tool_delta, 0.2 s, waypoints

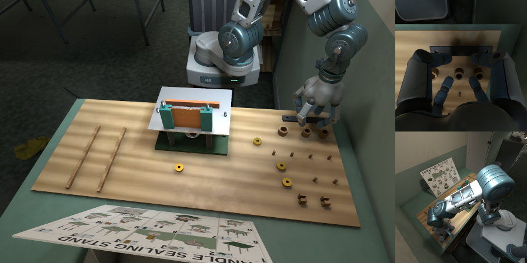R 336 584 508, 0 100 0, 61 0 -80, 58, tips 0 -38 158, 38 0 158, 0 39 158, -38 0 158. Base. Camera 1500, -4 78 62, 100 6 0

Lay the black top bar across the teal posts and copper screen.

R516484517500500500500i500500500m500500500r500500500 B500500500
